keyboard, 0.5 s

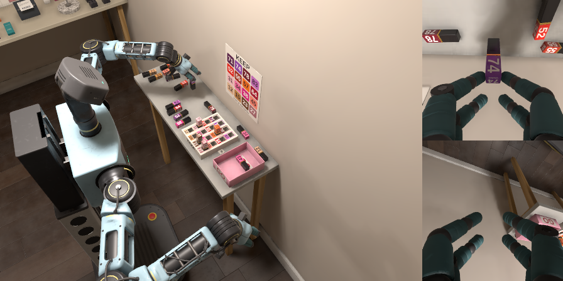R 59 1042 472, 28 88 37, -80 0 60, 27, tips 19 -22 131, 19 21 131, -19 21 131, -19 -21 131. L -120 1091 1264, 48 82 31, -55 0 84, 18, tips 19 18 131, 19 -16 131, -19 -15 131, -19 17 131. Base. Camera 1228, -3 78 62, 100 4 0

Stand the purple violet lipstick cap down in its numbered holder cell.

L> d71 f4 s116 k1 e1 j3 x2
